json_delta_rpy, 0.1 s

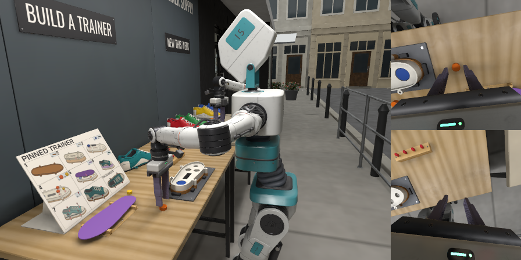R 301 -300 192, 0 0 -100, -38 -92 0, 51. L 356 390 42, 0 0 -100, -1 100 0, 49. Base. Camera -77 1210 526, 33 -92 -23, -94 -33 -3

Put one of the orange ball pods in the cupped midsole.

{"right": {"grip": 0.40}, "left": {"position": {"x": -0.1, "y": 0.1, "z": -5.6}}}
